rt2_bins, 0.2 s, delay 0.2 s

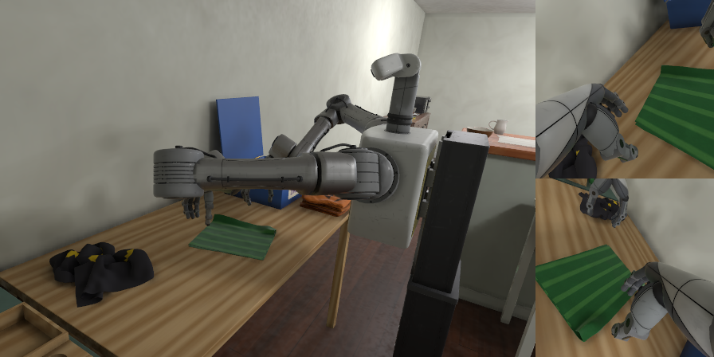R 541 -138 912, -12 -7 -99, 82 56 -14, 65, tips 12 10 134, 25 92 136, 7 91 135, -11 92 131. L 614 126 911, -7 0 -100, -95 31 6, 66, tips 12 -10 134, 24 -91 136, 6 -92 135, -11 -92 131. Base. Camera -95 1010 1426, 44 -84 -31, -87 -49 7

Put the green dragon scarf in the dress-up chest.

0 140 121 129 129 129 112 95 128 128 128 128 128 128 128 128 128 128 128 128 121 127 129 129 131 148 94 128 128 128 128 128 128 128 128 128 128 128 128 128 128 128
